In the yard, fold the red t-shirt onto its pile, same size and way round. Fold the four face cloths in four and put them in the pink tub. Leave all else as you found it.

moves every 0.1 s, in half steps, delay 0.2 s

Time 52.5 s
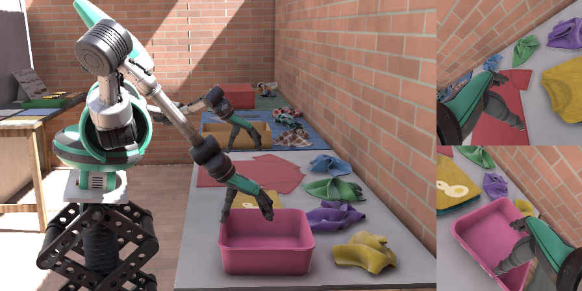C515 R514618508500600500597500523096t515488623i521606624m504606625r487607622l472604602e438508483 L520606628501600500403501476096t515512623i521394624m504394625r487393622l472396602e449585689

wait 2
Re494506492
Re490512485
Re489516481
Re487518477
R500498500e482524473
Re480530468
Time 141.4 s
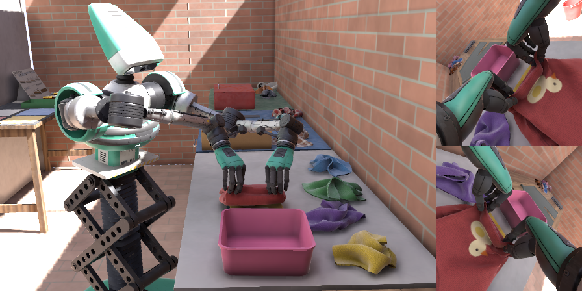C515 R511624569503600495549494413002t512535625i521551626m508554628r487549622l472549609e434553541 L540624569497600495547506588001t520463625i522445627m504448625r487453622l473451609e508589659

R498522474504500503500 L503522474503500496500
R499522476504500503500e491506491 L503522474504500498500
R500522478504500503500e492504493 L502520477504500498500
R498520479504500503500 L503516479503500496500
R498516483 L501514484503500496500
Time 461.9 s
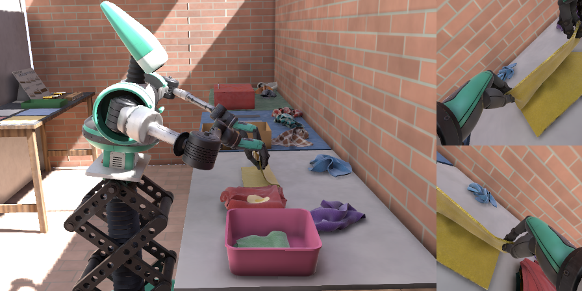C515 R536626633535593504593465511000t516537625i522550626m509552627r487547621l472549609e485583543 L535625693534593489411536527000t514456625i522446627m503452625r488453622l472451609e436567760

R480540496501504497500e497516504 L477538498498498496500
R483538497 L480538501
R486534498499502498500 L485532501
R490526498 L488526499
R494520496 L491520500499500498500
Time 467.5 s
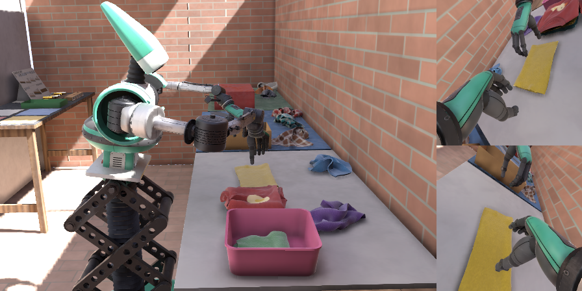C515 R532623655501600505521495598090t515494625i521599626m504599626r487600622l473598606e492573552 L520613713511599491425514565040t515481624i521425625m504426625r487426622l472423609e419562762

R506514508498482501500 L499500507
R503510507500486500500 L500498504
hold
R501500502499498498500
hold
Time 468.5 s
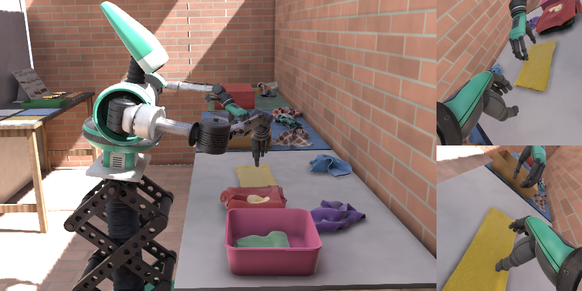C515 R534626657500600503504497600090t515494625i521599626m504599626r487600622l473598606e494577560 L520612715511599491427514566040t515481624i521425625m504426625r487426622l472423609e419562762

R497522517498496501500
R498524519500496500500
R497526517500496500500
R498528514
R497528512499496498500
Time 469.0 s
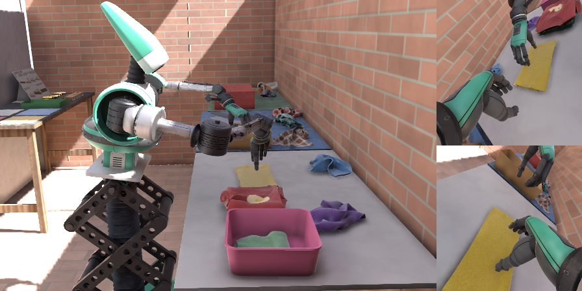C515 R534632662500600503500497600090t515494625i521599626m504599626r487600622l473598606e494579564 L520612715511599491426514566040t515481624i521425625m504426625r487426622l472423609e419562762

R497528508
R497528508e498508510
R498530505e500506509
R499526503
R498520501
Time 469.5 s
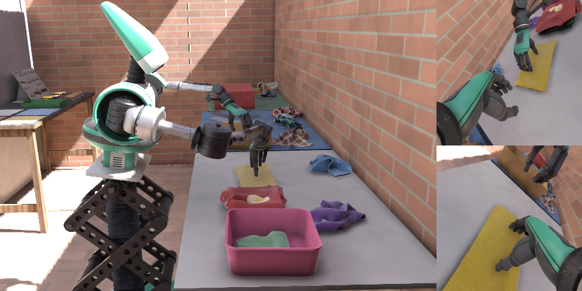C515 R533639664500600502498498600090t515494625i521599626m504599626r487600622l473598606e494582568 L520612715511599491427514566040t515481624i521425625m504426625r487426622l472423609e419562762

R500514500
R500508500i500501500r500498500l499500500
Rt500505501i500499500m500499500r500495500l500498501
Rt500510502i500496501m500498500
Rt500512502i500495501
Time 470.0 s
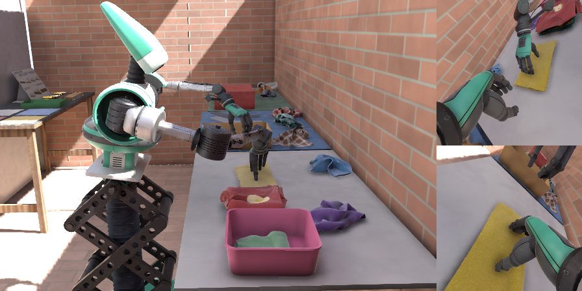C515 R533643664500600502498498600090t515494625i521600626m504599626r487599622l472597606e494584569 L520612715511599491427514566040t515481624i521425625m504426625r487426622l472423609e419562762

Rt500512502i500495501m500497500
Rt501522501i500490501m500494500
Rt502535498i500483501m500491500l500499500
Rt502534496i500483500m500491499r500499500
Rt502525494i500486499m500492499r500496500l500497501
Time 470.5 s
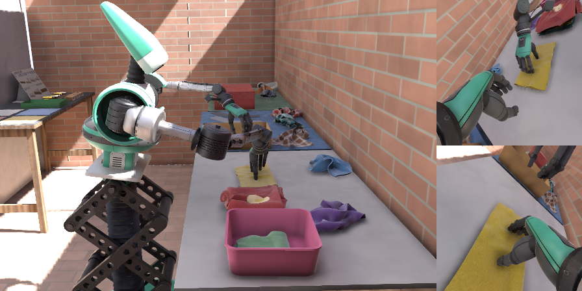C515 R533643664501600502498498600068t515510627i521591627m504594626r487595622l473596607e494584569 L520612715511599491427514566040t515481624i521425625m504426625r487426622l472423609e419562762

Rt502525487i500476493m500478497r500492500l500494502
Rt502523487i500472492m500474497r500487500l500488502
Rt502517491r500484500l500485501
Rm501488498r500483500l500483500
Rt501516492i499482495m501490498r500483500l499484500
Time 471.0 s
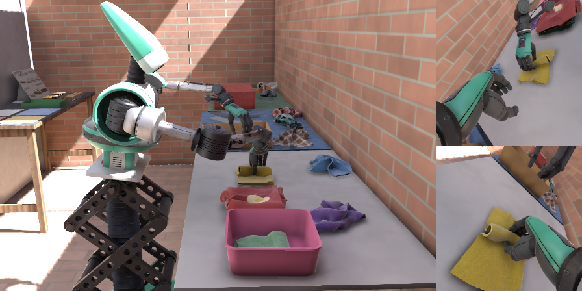C515 R533643665500600502498498600010t517544619i521568624m504569624r488584622l473585609e494584569 L520612715511599491427514566040t515481624i521425625m504426625r487426622l472423609e419562762

Rt501517492i499481495m501489498r500487500l500488500
Rt501518491i499481494m500489497l500493500
Rt501519491i499480494m500489497r500495500l500495500
Rt501520490i499479493m500489496r500496500
Rt501521490l500497500
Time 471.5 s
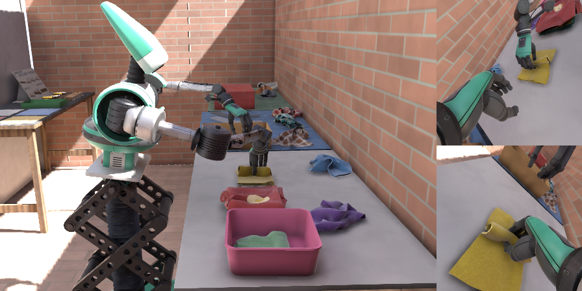C515 R533643665501600502498498600009t518543620i521567625m504566625r487564622l473565609e494584569 L520612715511599491427514566040t515481624i521425625m504426625r487426622l472423609e419562762

Ri500478492m501488496r500497499l500498500
Rt502522489r500497499
Rl500499500
Rm500488496l500499500
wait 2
Rr500497500
hold
Rt501523488i499477492
Rm501488495l500499500
hold
Rm501487495
hold
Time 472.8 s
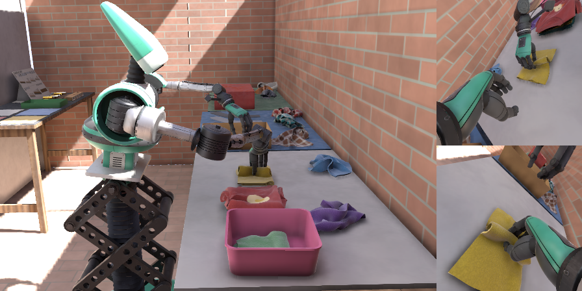C515 R533643665501600502498498600008t518542620i521566626m504564625r487560622l473560609e494584569 L520612715511599491427514566040t515481624i521425625m504426625r487426622l472423609e419562762

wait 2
R499496498
R499488498
R501480497t502524488
R500474500i499477492r501498499l500499500
R500470500
R500468500501500502500i500476491r500498499
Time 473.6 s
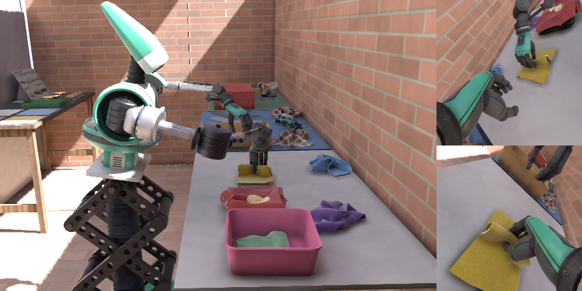C515 R533640664501600502498498600008t518542620i521566626m504564626r487559622l473560609e494583568 L520612715511599491427514566040t515481624i521425625m504426625r487426622l472423609e419562762

R500466500t502525487m500487495r500498500
R500468500
R500472500502500499500
R498476501r500498499l500499500
R498480501i498476491
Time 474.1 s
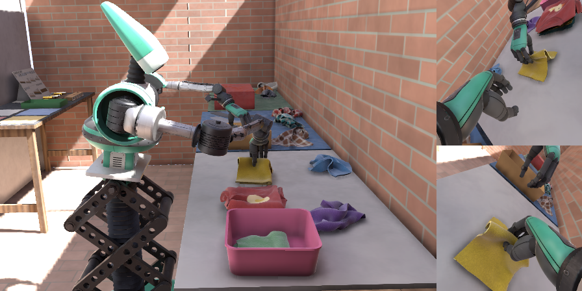C515 R533632664500600502498498600008t518542621i522566626m503564626r487558622l473559609e494580568 L520612715511599491427514566040t515481624i521425625m504426625r487426622l472423609e419562762

R500484500
hold
Rr500498500
Rt502526487
hold
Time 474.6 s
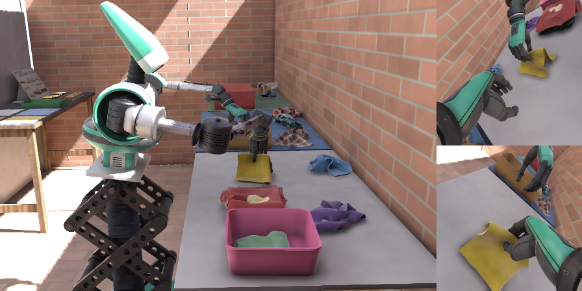C515 R533629664500600503498497600007t518542621i521566626m503563626r487557622l473558609e495578567 L520612715511599491427514566040t515481624i521425625m504426625r487426622l472423609e419562762

Rm502487495
hold
R499494498
R499474494502504499500e502482490
R501448488503508501500m500486494e501470479 Le500506500
R501424479503514501500
R502414472503516501500
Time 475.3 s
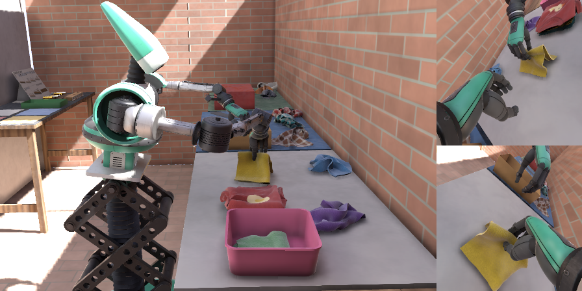C515 R533625664500600504500496600007t518542621i521566626m504563626r487557622l473558609e495577566 L520612715511599491426514566040t515481624i521425625m504426625r487426622l472423609e419562762

R505412464504520498500
R507422459504522500500l500499500
R508440452503524501500e487466451
R510454444503524501500i499475491e484470448
R512464434502526499500
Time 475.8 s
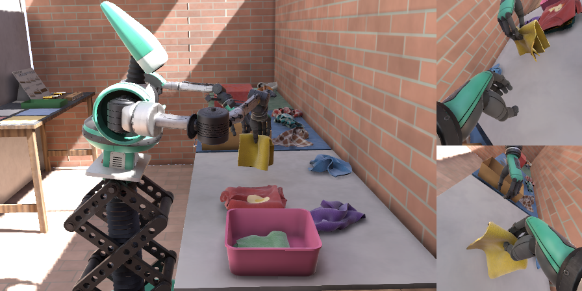C515 R535605655501600507516493598007t517542621i521566626m503564626r487557623l473557609e494568556 L520612715511599491427514566040t515481624i521425625m504426625r487426622l472423609e419563762

R518466427502528499500t503526486
R521470416502528499500t504527486r501497499
R527472409502528499500i500475490
R528474402500530500500e460486441
R531476398500532500500e458484445
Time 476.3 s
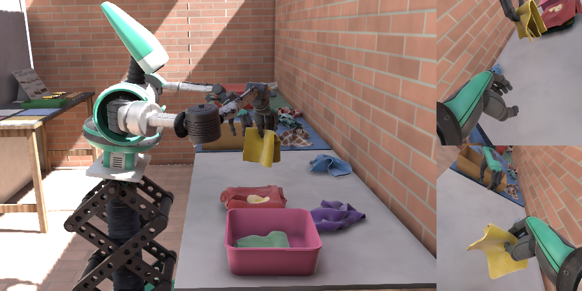C515 R539596637504600508539491591008t515542621i520565626m503564627r487558623l473557609e487563541 L520612715511599491427514566040t515481624i521425625m504426625r487426622l472423609e419563762

R532480396500532500500e454488447
R532484396502530499500
R532488397500530500500
R531492398500530500500m501484493
R531494403500528500500l500499500
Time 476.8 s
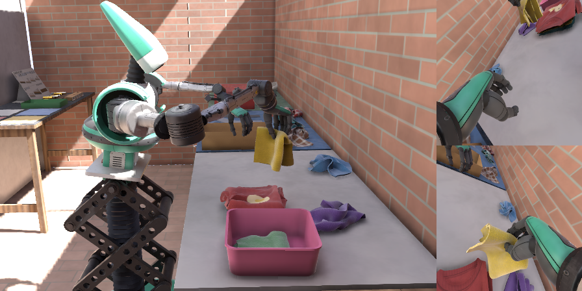C515 R547591610507599508563489577008t514542621i522565626m503564627r487558623l473557609e476560526 L520612715511599491427514566040t515481624i521425625m504426625r487426622l472423609e419562762

R530498406500528500500r501492497
R531500407500528500500e472494478
R531500407499528498500
R531500407497528499500
R532500406498528501500
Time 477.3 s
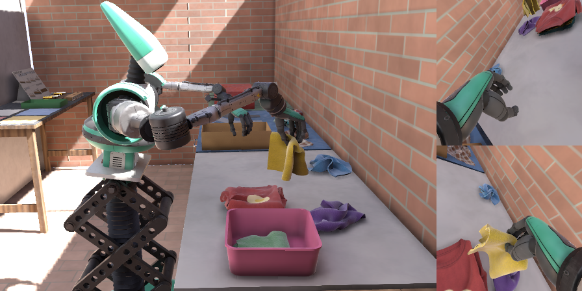C515 R555590585508599507580490559008t513541621i522564626m503564627r488557623l473556609e467560518 L520612715511599491426514566040t515481624i521425625m504426625r487426622l472423609e419563762

R533502408500526500500t507529485
R533502408500526500500
R531504407500526500500
R529504408499526498500e490496494
R526504407499526498500i498477491e491494495
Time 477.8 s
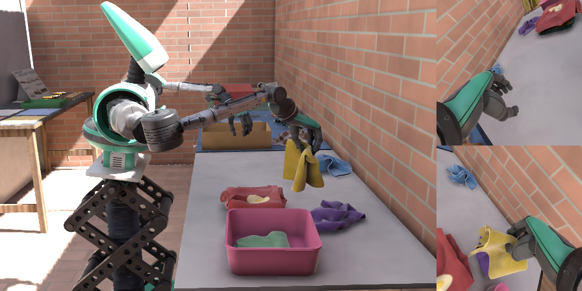C515 R564590560509599504592490538008t511541622i522563626m503564627r488557623l473556609e462561515 L520612715511599491426514566040t515481624i521425625m504426625r487426622l472423609e419563762

R526502407499528498500
R522504407499528498500
R518514409498528501500
R516518410500528500500
R513524413500526500500i496478491m501483493
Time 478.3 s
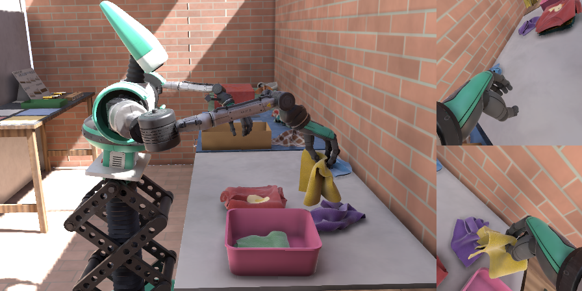C515 R570592536510599502598490515007t511541622i524562626m503564627r488557623l473556609e460561514 L520612715511599491427514566040t515481624i521425625m504426625r487426622l472423609e419562762

R510528420499524498500
R508528429499522498500l500499500
R504526445499518498500t510531485
R503518461498512501500i500478491
R503508479
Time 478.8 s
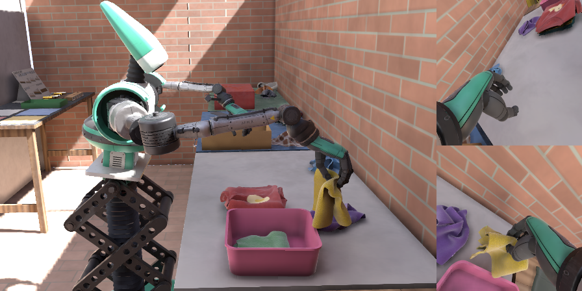C515 R573599515510599500599490494007t509540622i520561626m503564627r488557623l473555609e460563514 L520612715511599491427514566040t515481624i521425625m504426625r487426622l472423609e419562762

Rt511531484
R500500500499502498500i500478491
hold
Rm501483493
hold
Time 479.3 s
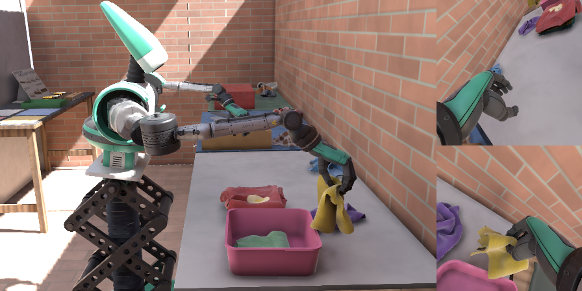C515 R573601511510599499599490490007t509540622i522561626m503564627r488557623l473555609e461563514 L520612715511599491426514566040t515481624i521425625m504426625r487426622l472423609e419562762

hold
Rt509532484l500499500
hold
hold
Ri496478490m501483492
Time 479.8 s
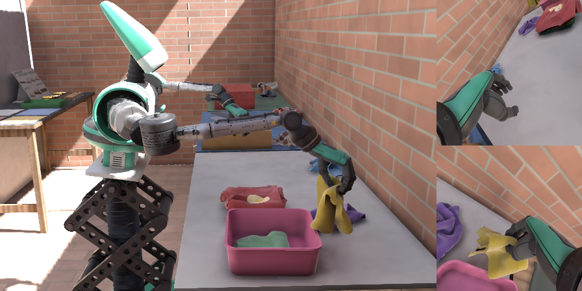C515 R573601511510599498599490490007t510540622i524560626m503564628r488557623l473555609e460563514 L520612715511599491426514566040t515481624i521425625m504426625r487426622l472423609e419562762

hold
hold
hold
hold
hold
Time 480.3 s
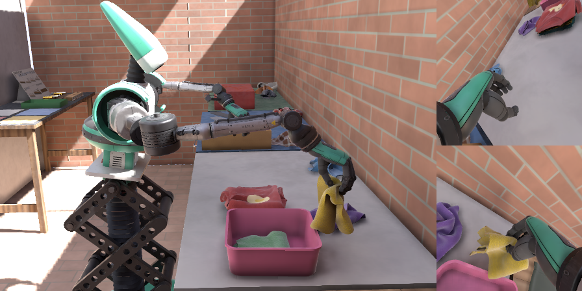C515 R573601511510599498599490490007t508540622i520561626m503564627r487557623l473554609e460563514 L520612715511599491427514566040t515481624i521425625m504426625r487426622l472423609e419562762

hold
hold
hold
hold
hold
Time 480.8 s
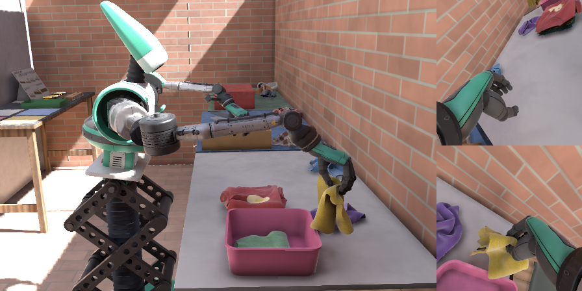C515 R573601511510599498599490490007t508540622i520561626m503564627r487557623l473554609e460563514 L520612715511599491427514566040t515481624i521425625m504426625r487426622l472423609e419562762

hold
hold
hold
hold
R509504500
R520512499e519496511
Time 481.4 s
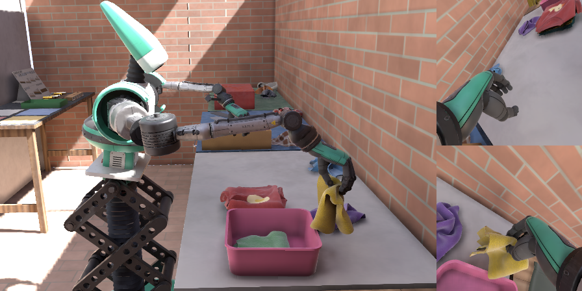C515 R573601511510599498599490490007t508540622i520561626m503564627r487557623l473554609e460563514 L520612715511599491427514566040t515481624i521425625m504426625r487426622l472423609e419562762

R524518499
R521520498
R504520500
R487520502501500497500
R471518501499500494500
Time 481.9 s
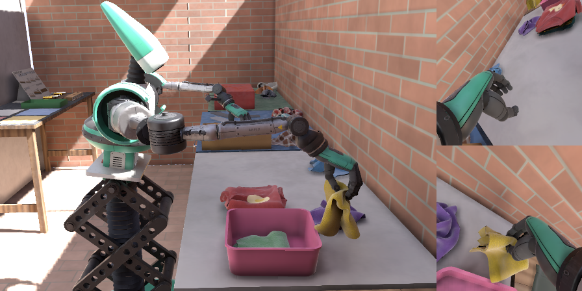C515 R578605511510599499599490490007t508540622i520561626m503563627r487557623l473554609e465563517 L520612715511599491426514566040t515481624i521425625m504426625r487426622l472423609e419563762

R461518501499500494500
R458514500499500494500
R459508502501500493500
R459506502501500493500
R459504502500500491500
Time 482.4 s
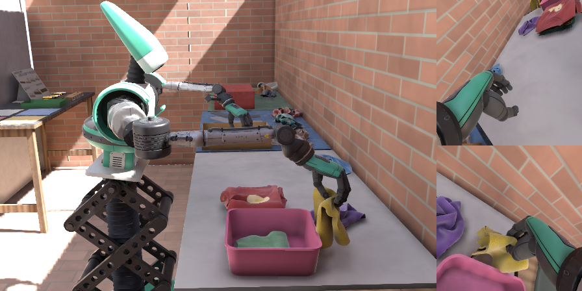C515 R570609511515599498598485490007t508540622i520561626m503564628r487557623l473554609e456565512 L520612715511599491427514566040t515481624i521425625m504426625r487426622l472423609e419563762

R459504502498500492500
R459504502498500492500
R462504503500500491500
R461508501501500493500
R461512501501500493500
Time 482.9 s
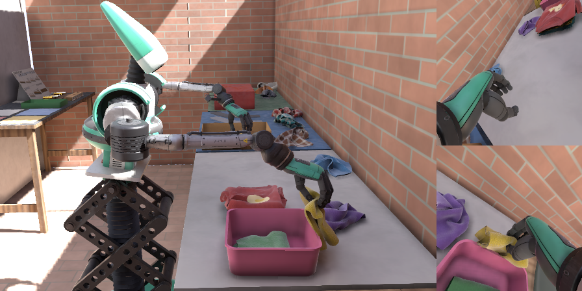C515 R560611512522597497597477490007t508541622i520561626m503564628r487557623l473554609e443565507 L520612715511599491427514566040t515481624i521425625m504426625r487426622l472423609e419563762

R463512502500500491500
R463514502499500489500
R462514500499500489500
R465514501500500491500r501492497
R470512501498500492500
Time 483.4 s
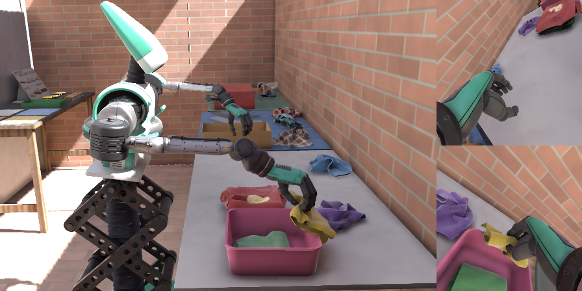C515 R550614512530595496595470490007t508541622i520561626m503564628r487557623l473554609e431564505 L520612715511599491427514566040t515481624i521425625m504426625r487426622l472423609e419563762

R477510502499500494500
R483508502500500496500
R492504502501500497500
hold
R500500500
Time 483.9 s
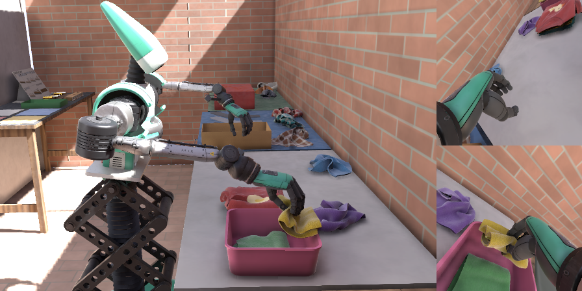C515 R544616513535593496593464490007t508541622i520561626m503564628r487557623l473554609e423562504 L520612715511599491427514566040t515481624i521425625m504426625r487426622l472423609e419563762

hold
hold
hold
hold
hold
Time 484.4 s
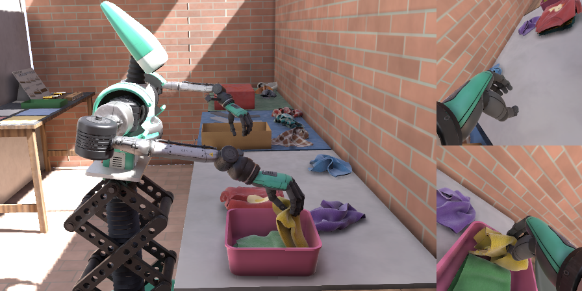C515 R544617513535593496593464490007t508541622i520561626m503564628r487557623l473554609e422562504 L520612715511599491427514566040t515481624i521425625m504426625r487426622l472423609e419563762

hold
hold
hold
hold
hold
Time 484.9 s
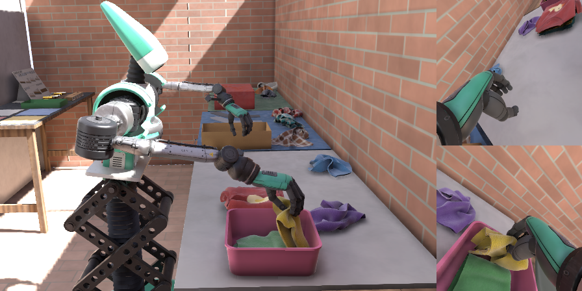C515 R544617513535593496593464490007t508541622i520561626m503564628r487557623l473554609e422562504 L520612715511599491426514566040t515481624i521425625m504426625r487426622l472423609e419563762

hold
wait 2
R493500499500500496500
R487502500
R479506499499500494500
R476506501498500492500e471504501
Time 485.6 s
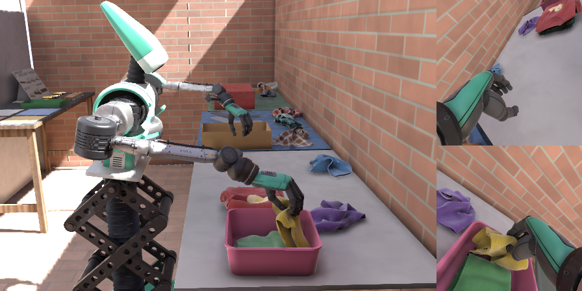C515 R543617513537593496592463491007t508541622i520561626m503564628r487557623l473554609e422562504 L520612715511599491427514566040t515481624i521425625m504426625r487426622l472423609e419563762

R474508502500500491500m502482492
R472510502500500491500
R471512501498500492500
R471510501499500494500
R473510500501500493500
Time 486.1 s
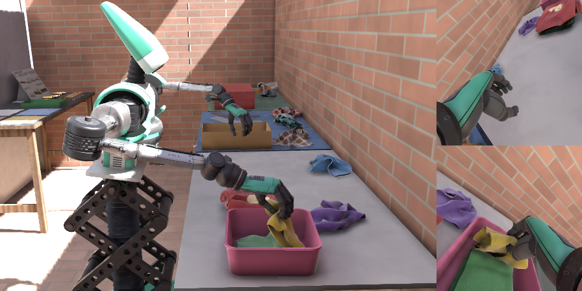C515 R537619513543590495590457491006t509541622i520561626m503564628r487557623l473554609e415563505 L520612715511599491427514566040t515481624i521425625m504426625r487426622l472423609e419563762

R474512502501500493500
R474514502499500494500
R474514502500500496500
R476514501500500496500
R476516501500500496500
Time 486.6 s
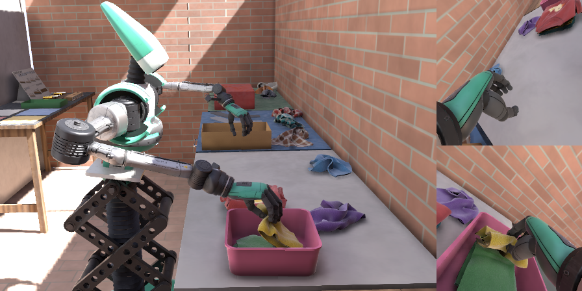C515 R530623513547588495588452491006t509541622i520561626m503564628r487557623l473554609e407565506 L520612715511599491426514566040t515481624i521425625m504426625r487426622l472423609e419563762

R478518500500500496500
R480518501500500496500
R482518500
R485518501500500496500
R489514501
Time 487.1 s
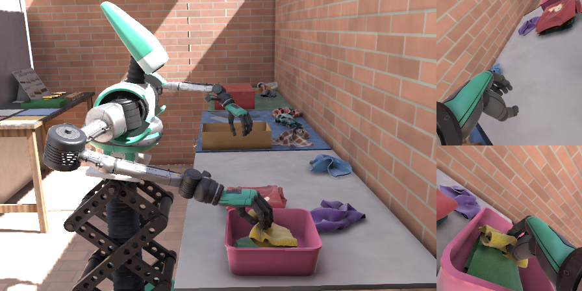C515 R525627514550586495586450491006t509542622i520561626m503564628r487557623l473554609e401570508 L520612715511599491427514566040t515481624i521425625m504426625r487426622l472423609e419563762

R494510501
hold
hold
hold
hold
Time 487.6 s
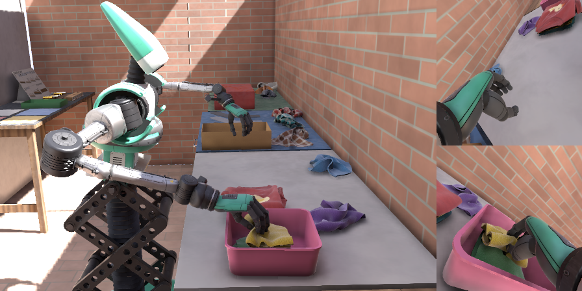C515 R523630514551586495585448491006t509542622i520562626m503564628r487557623l473554609e398574510 L520612715511599491427514566040t515481624i521425625m504426625r487426622l472423609e419563762

R498500501498500501500t510526488i500480492m501484493r501494497l499502501
Rt508508497i500493497m501495496r500504498l499509501
R498498501501500502500t506485502i500508499m501507497r500514499l499517501
Rt506477503i499513499m501511498r500517499l500519500
Rt505477502i500513499m500510498r501514499
Rt503482500m500506499r500507499l501508499
R497498499501500502500t500495500i500502500m500501500r500502500
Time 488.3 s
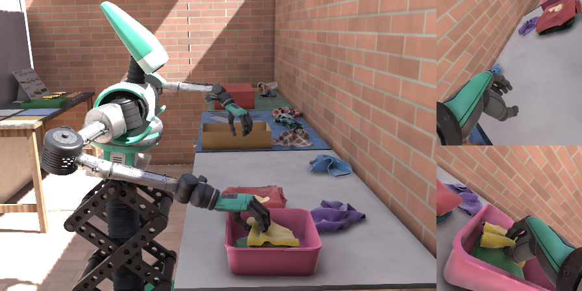C515 R522630514550586495586449491026t514529624i521569625m504571626r487569622l472570610e398572509 L520612715511599491427514566040t515481624i521425625m504426625r487426622l472423609e419563762

Rt499501500
R498498501499500503500t499504500m500499500
Ri500499500
hold
R500500500501500502500t500501500
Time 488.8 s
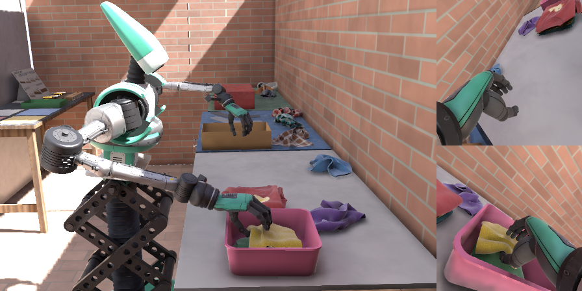C515 R522630514549587495586450491044t515517624i521576625m504576626r487576622l473578609e399571509 L520612715511599491427514566040t515481624i521425625m504426625r487426622l472423609e419563762

hold
hold
R492494497501500506500
R484488499500500513500
R483480502501500520500
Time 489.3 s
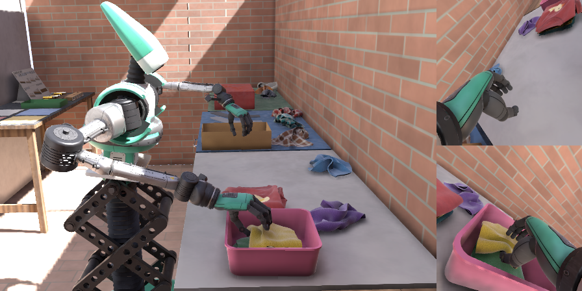C515 R522630514548587495587451491042t515518624i521575625m504575625r487576622l473578609e399570509 L520612715511599491427514566040t515481624i521425625m504426625r487426622l472423609e419563762

R488472503502500521500
R495462504504498522500
R500454504503496521500
R505448506502494519500
R509446509501492515500
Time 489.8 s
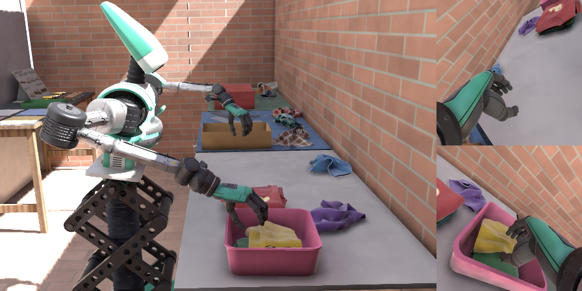C515 R518624514534594496594466491042t515518624i521575625m504575625r487576622l473578609e403553508 L520612715511599491427514566040t515481624i521425625m504426625r487426622l472423609e419563762

R515450513501490511500
R520456515500490509500
R527460518502492508500
R533464522502492508500
R536470523501492506500
